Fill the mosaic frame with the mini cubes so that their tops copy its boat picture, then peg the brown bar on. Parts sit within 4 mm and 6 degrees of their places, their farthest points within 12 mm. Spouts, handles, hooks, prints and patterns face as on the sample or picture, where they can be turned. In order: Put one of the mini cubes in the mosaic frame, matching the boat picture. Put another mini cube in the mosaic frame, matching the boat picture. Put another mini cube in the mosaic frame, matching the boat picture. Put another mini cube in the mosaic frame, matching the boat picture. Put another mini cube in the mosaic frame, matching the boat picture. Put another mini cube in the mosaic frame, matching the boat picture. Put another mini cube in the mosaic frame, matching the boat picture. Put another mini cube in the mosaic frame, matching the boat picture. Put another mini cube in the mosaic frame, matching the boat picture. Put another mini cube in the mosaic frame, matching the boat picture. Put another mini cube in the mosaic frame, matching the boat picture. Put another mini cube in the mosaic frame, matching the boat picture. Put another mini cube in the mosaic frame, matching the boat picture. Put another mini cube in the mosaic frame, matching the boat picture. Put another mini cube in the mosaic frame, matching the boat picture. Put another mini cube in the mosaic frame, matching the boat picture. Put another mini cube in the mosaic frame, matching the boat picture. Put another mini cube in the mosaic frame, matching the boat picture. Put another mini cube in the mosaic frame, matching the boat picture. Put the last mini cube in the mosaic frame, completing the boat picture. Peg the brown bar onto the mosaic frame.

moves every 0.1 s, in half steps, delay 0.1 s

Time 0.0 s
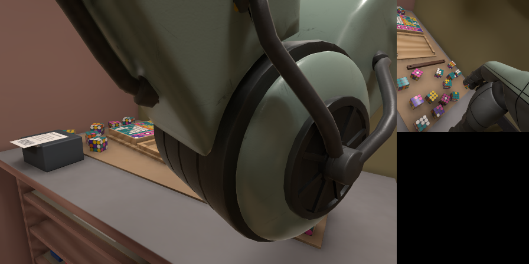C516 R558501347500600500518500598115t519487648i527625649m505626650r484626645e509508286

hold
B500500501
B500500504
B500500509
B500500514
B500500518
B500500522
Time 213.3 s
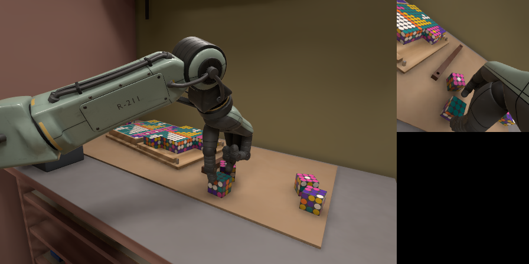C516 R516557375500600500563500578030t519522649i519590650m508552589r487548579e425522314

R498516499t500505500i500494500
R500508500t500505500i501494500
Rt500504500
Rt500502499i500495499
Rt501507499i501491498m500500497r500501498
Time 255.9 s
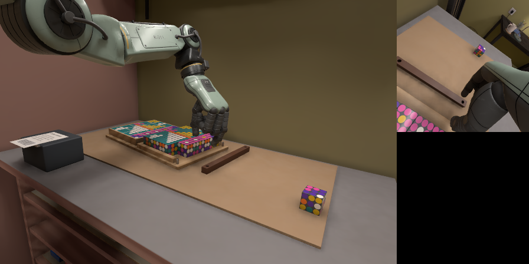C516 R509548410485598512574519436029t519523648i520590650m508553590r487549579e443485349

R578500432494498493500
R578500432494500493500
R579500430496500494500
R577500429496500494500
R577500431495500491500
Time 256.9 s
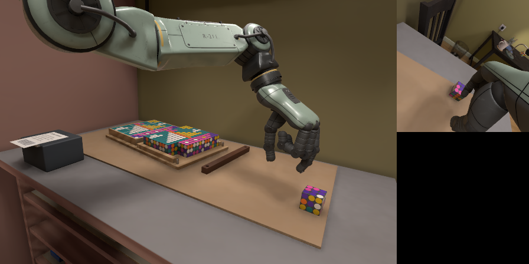C516 R553548371495600504577506436029t519523648i520590650m508553590r487549579e457485338

R552528456494498493500
R533528472497498492500
R519520486
R509510495
hold
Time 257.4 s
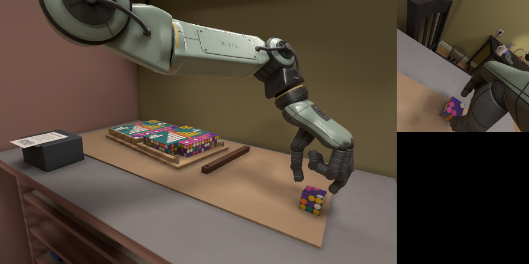C516 R564554362499600501578501437029t519523648i520590650m508553590r487549579e463482336

hold
R500506500
R500514500
R500522500
R500528500t500501500i499497499
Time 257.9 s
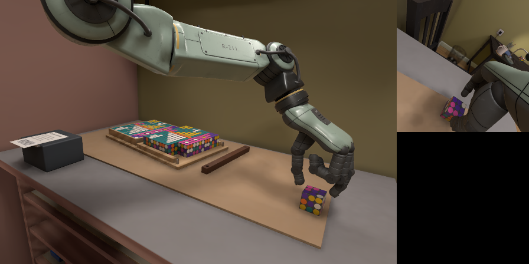C516 R564556362500600501578500437029t519523648i520590650m508553590r487549579e464482336

R500524500t501505500i500494500
R498516499t500505500i500495500
R499508502t500504500i500495500
Rt500503500
R500500500t500499500i500498500
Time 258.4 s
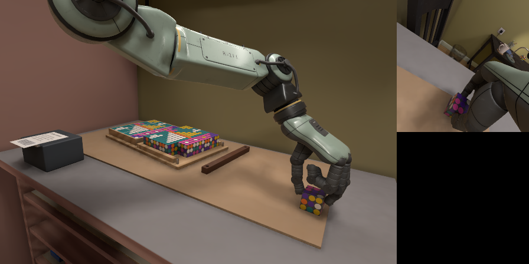C516 R564561362500600501578500437022t519527649i520584650m508553590r487549579e465481337

Rt501505499i501494499m500500498r500500499
Rt501510498i502490498m500499496r500500496
Rt501513497i502488497
Rt501512498m500500496r500500496
R498494499t501512498i501488498m500500496r500500497
R498484499m500500496r500500497
R499472502m500500496r500501497
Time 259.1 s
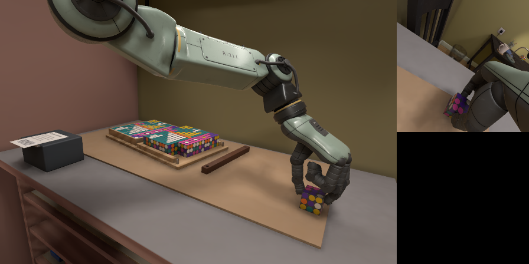C516 R564561362500600500578500437020t520528648i520582650m508552584r487549574e465481337

R499462502
R500454500i502488497m500500496r500501497
R497452501
R488452508t501511498i502489497m500501497r500501497
R476456518
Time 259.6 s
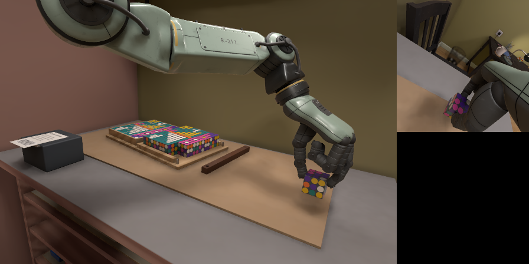C516 R564550362500600501578500437020t520528648i520582650m508552578r487550569e463483336

R459474529t501512497i501488497m500502499r499501499
R441490539
R430498547498502499500
R421500553
R418502556499502502500
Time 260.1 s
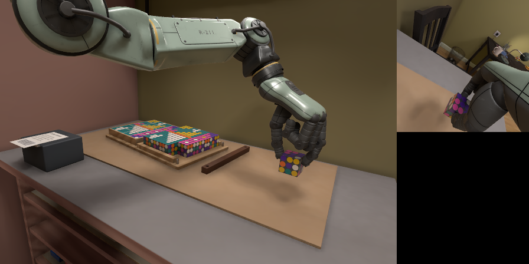C516 R551544371501600500577500437021t520528648i520582650m508554576r486551568e454486336

R418502556
R418500556
R420500556
R419500558501502503500
R417502558
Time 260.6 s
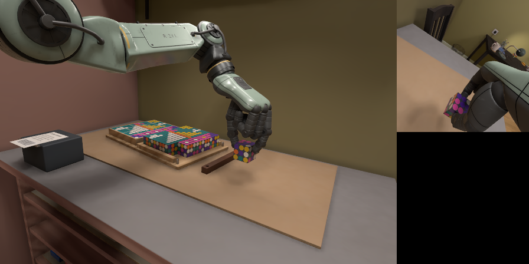C516 R528544386501600500577499436021t520528648i520582650m508554576r486551568e444489339

R418502556
R418500556
R419500558
R420500556500502500500
R431502548
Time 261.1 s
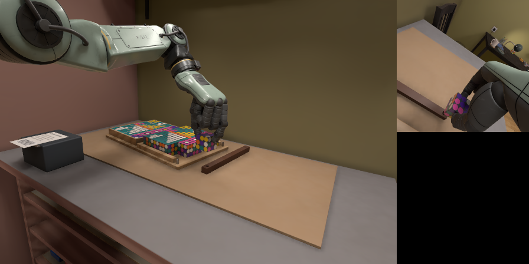C516 R506544402500600500576500435021t520528648i520582650m508554576r486551568e437489343

R446504539
R464508527
R479512515501500503500
R491510505
hold
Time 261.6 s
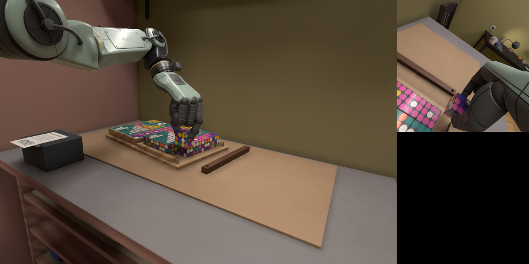C516 R492546411501600500575499434021t520528648i520582650m508554576r486551568e434488348

R500500500
hold
R500502500
R500512500500502500500
R500520500
R501522503500502500500
